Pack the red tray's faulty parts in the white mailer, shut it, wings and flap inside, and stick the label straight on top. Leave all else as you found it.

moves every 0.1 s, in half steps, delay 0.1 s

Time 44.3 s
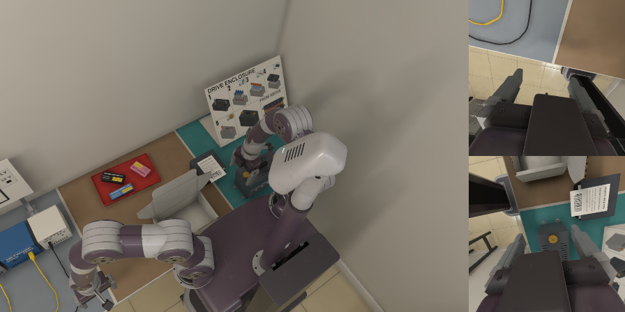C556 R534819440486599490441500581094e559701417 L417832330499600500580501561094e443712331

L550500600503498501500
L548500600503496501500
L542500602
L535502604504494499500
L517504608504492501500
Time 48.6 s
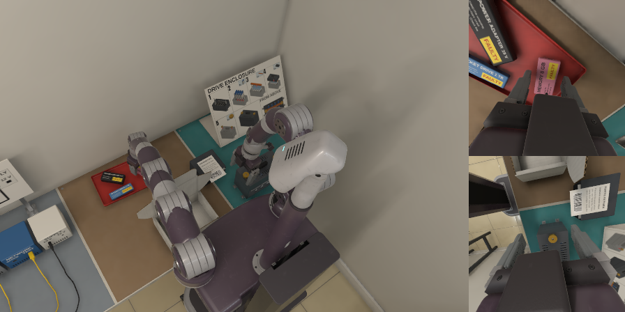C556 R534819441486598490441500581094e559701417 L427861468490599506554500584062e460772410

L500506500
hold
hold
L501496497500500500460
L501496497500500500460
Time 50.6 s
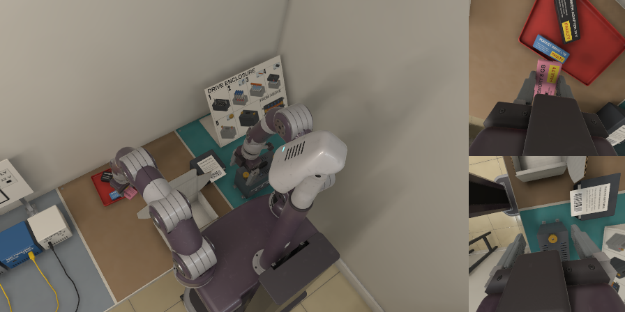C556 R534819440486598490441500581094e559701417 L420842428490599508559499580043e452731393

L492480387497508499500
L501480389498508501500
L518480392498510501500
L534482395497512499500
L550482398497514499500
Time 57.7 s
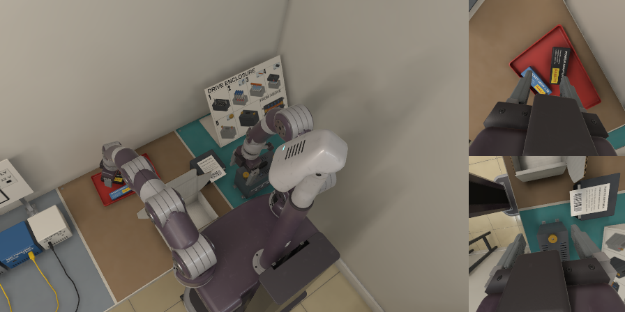C556 R534819440486599490441500581094e559701416 L402849449479598503522502598058e449753399

L491508532
hold
hold
hold
hold
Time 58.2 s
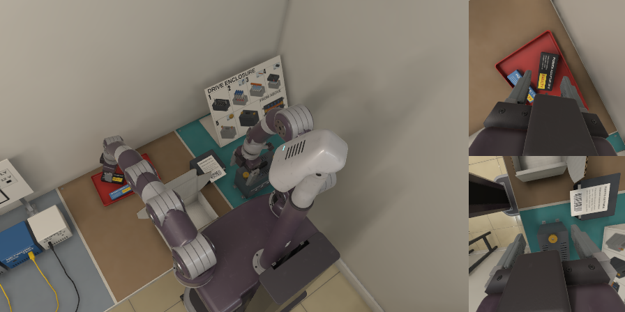C556 R534819440486599490441500581094e559701416 L400851454478597503516501599061e449764402

hold
L502498499
hold
L503498497
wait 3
L499512498500498500500
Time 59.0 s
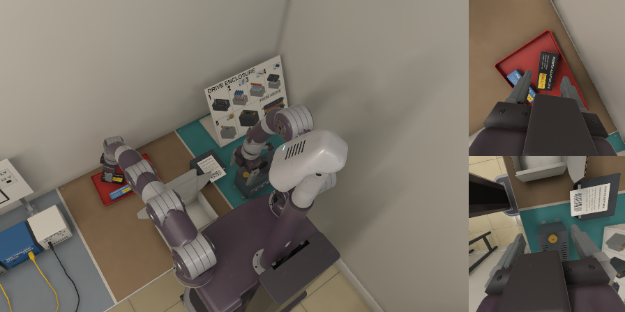C556 R534819440486598490441500581094e559701416 L401851454478597503517500599061e449763402

L498528501500496500500
L498540501500496500500
L498544501502496499500
L499540498e501544496
Re497498505 L501530497e500528500
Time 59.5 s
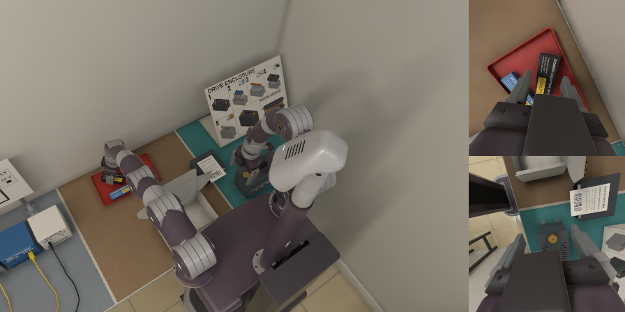C556 R534819441486598490441500581094e559701416 L400859455478598502514501599061e449774402

L502514499501500502500e502516499
L502504499e504508499
Le501504497
hold
hold
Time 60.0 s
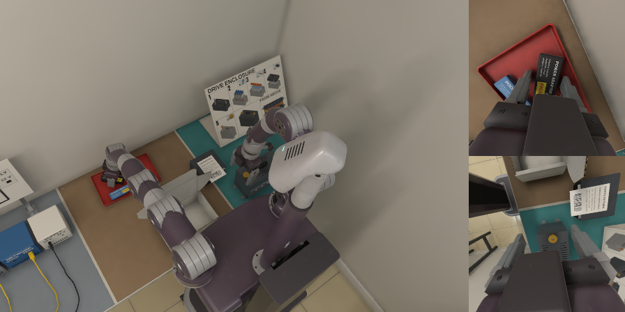C556 R534819440486598490441500581094e559701417 L400864455477597503513500599061e449778402

L501498497500500500460
L501498497500500500460
L501498497500500500460
L500496500500500500490
L500492500500500500490
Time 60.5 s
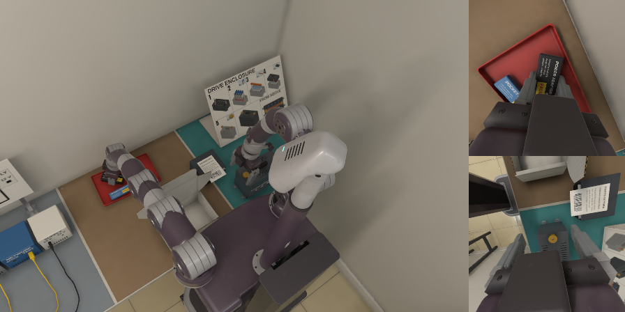C556 R534819440486598490441500581094e559701417 L400864455478597503513500599041e449778402

L501474497500500500490
L503450495
L507426481500502500500
L513418460500506500500
L521432433500510500500
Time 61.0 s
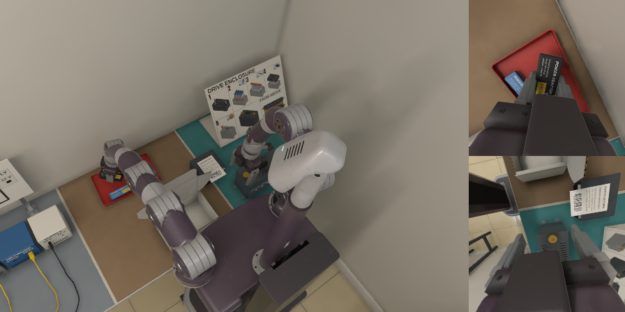C556 R534819441486598490441500581094e559701417 L400853453477597504515500599041e449766403

L528456409497512499500
L531470398497512499500
L531474398497512499500
Re500500500 L531476398497514499500e500426454
L533476397497514499500
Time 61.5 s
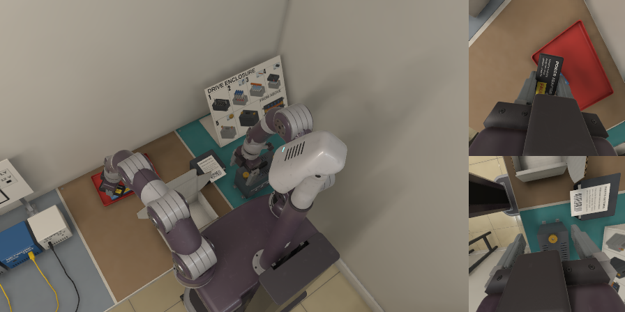C556 R534819440486598490441500581094e559701417 L407843429477597506526500597041e450737392

L533476397499514498500
L535478399499516498500
L542478401497520499500
L547480403497522499500
L555482407497526499500
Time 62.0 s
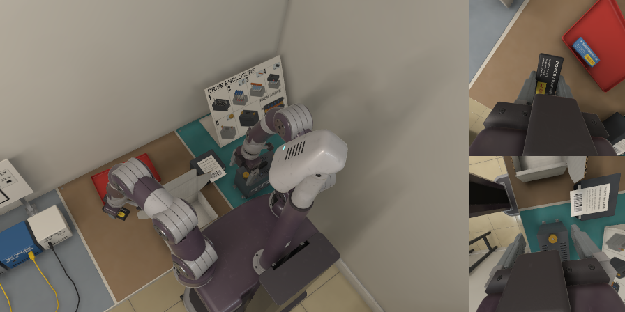C556 R534819440486598490441500581094e559701417 L417837403479597510541500591041e452721378

L560484410497530499500
L565486415500530500500
L572488421500530500500
L584490440497530499500
L594496464497528499500
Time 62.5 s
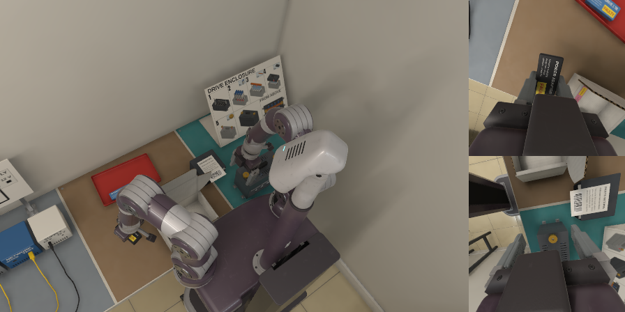C556 R534819440486599490441500581094e559701417 L433834381482597515564500577041e461713361

L579500492499520498500
L559504513499512498500
L546506521499508498500e524504509
L543506524500506500500e523504514
Re503504495 L555506535500506500500e512500538
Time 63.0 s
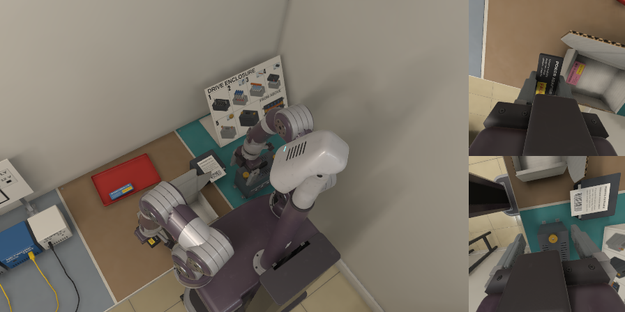C556 R534819440486599490441500581094e559701417 L451835381484597516574501568041e475713357

L572510551500508500500
L586514561500508500500
L589514569502508499500
L589510569501508497500
L588510567501510497500
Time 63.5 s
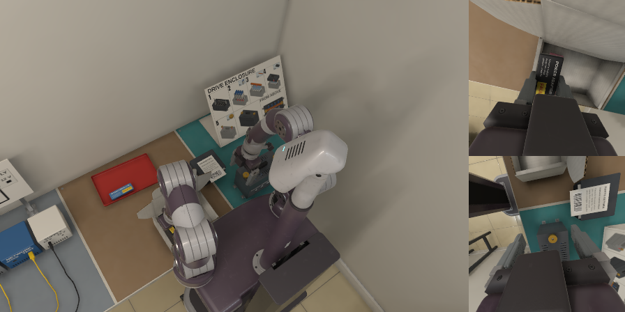C556 R534819441486599490441500581094e559702416 L470838396484597516577502563041e481714374

L585510565501508497500
L583512564501508497500
L572510557501508497500
L558508545
L538504528
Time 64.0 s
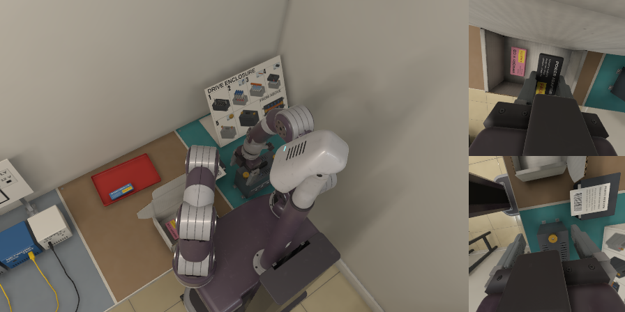C556 R534819441486599490441500581094e559702416 L491841412486597517582502558041e497717390

L516500512501502497500
hold
hold
hold
hold
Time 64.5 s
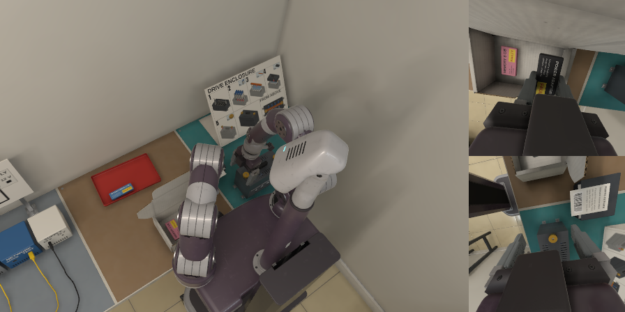C556 R534819440486598490441500581094e559702416 L494842414487598518582500557041e500718392

hold
L499500498
hold
hold
L498516501
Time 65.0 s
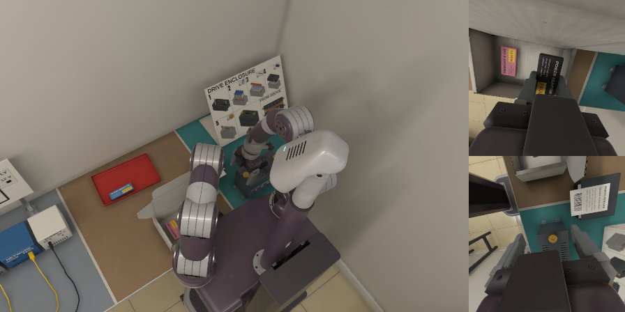C556 R534819440486598490441500581094e559702416 L494842414487598518582500557041e500718392

L497536503
L495554506
L495562506
L496564501e500564519
Re497496505 L499560498502500499500
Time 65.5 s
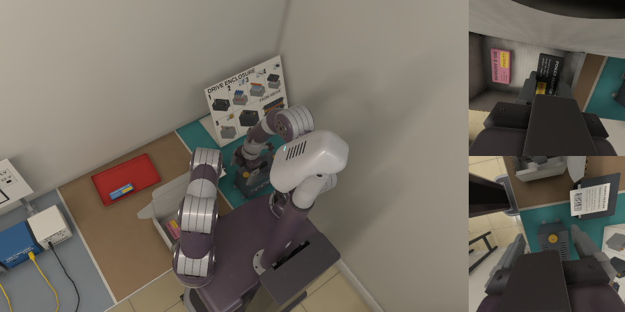C556 R534819441486598490441500581094e559702416 L493855416487598518582501557041e500729396

L501548497
L501532497
L501514497
hold
hold
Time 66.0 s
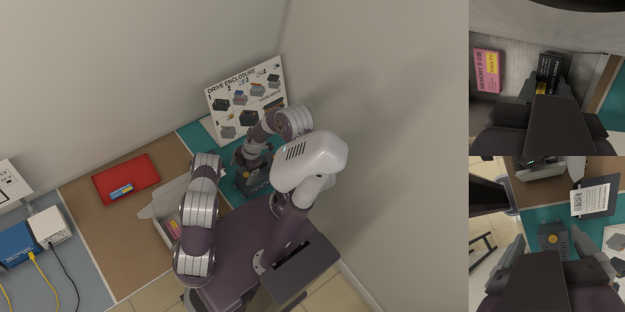C556 R534819441486598490441500581094e559701417 L493865416487597518582500557041e500740398

hold
L499500498500500500510
L499500498500500500509
hold
hold
L499494498
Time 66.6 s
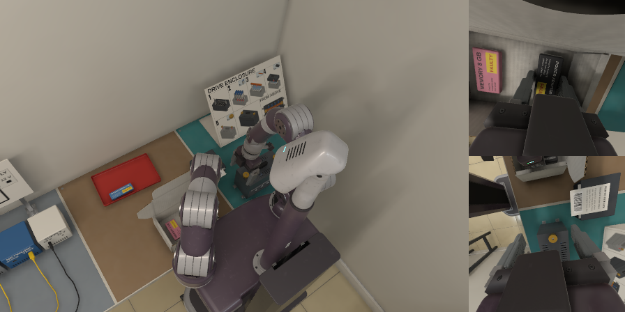C556 R534819440486598490441500581094e559701417 L493865416487597518582500557051e500740399

L499474498
L501450497
L502426493
L498410486
L480412469500496500500
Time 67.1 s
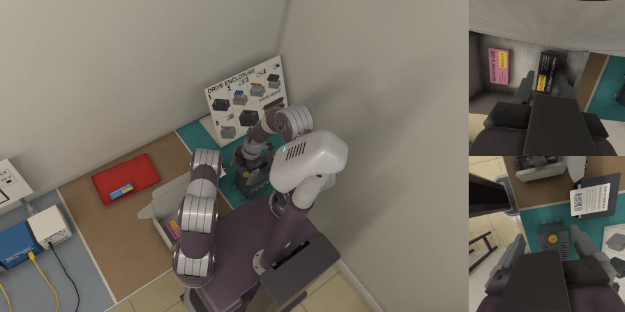C556 R534819441486598490441500581094e559701417 L493852415487597518582500557050e500731396

L462426451500494500500
L439452439500490500500
L422474432497486499500
L414486433497486499500
L414488433497484499500
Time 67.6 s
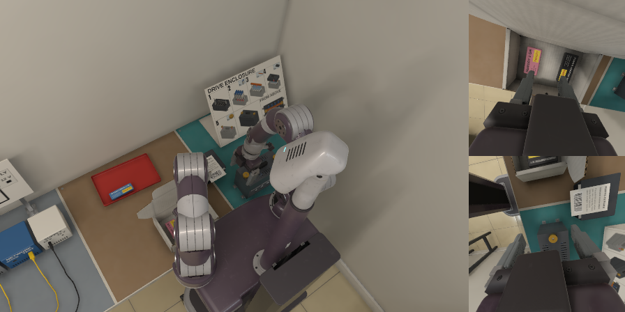C556 R534819440486598490441500581094e559701417 L479838401487598517577499563050e490714383

L416488432499484498500
Re502500499 L415488430500484500500e436488451
L416488432498484501500
L415490436497484499500
L407492445497478499500
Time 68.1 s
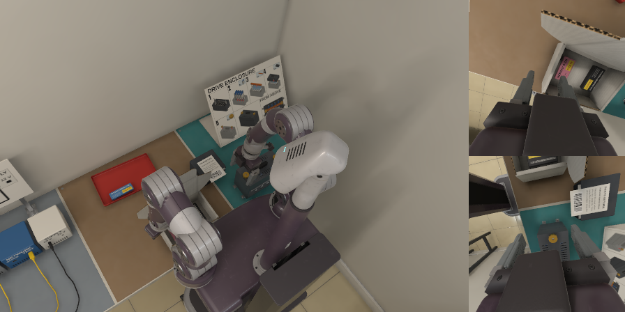C556 R534819440486598490441500581094e559701417 L456835384487598516568497573050e473711367

L403494457497468497500
L405498484496454495500
L412502515496442493500
L427506542498438492500
L439510561498438492500
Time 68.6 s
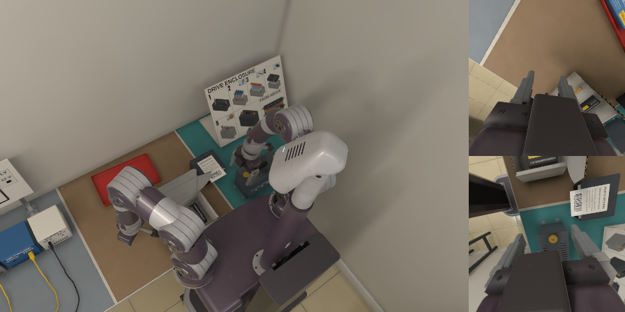C556 R534819440486598490441500581094e559701417 L433835380489599509535495593050e454711366

L450514574498440492500
L457516583500440492497
L467522590500446494500
L475528596499454496500
L485532599501462496500
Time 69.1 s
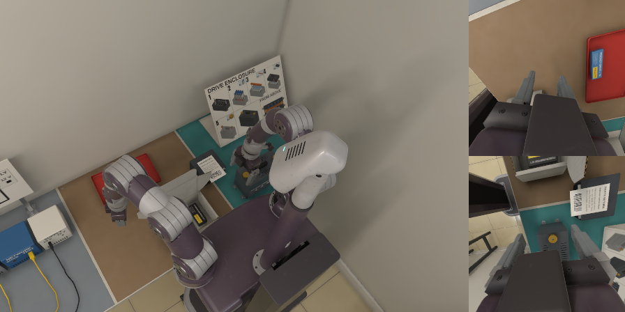C556 R534819440486599490441500581094e559701417 L421840402494600502483497598047e448720379

L491532599501468496497
L494532600501472496500
L496532600501472497500
L495534598501474497500
L494532594501474497497
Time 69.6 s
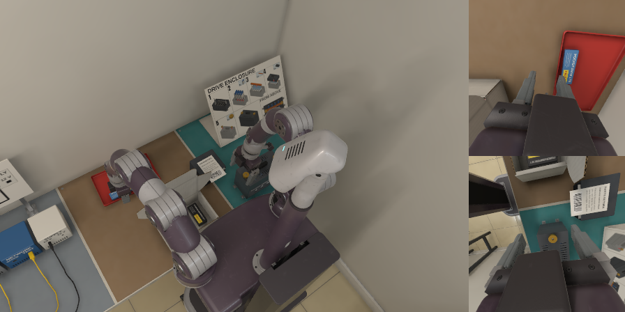C556 R534819440486599490441500581094e559701416 L419848426498600500457499590044e448736394

L495526577501478497500
L496520556502484499500
L499510530
hold
L499500498503500501500
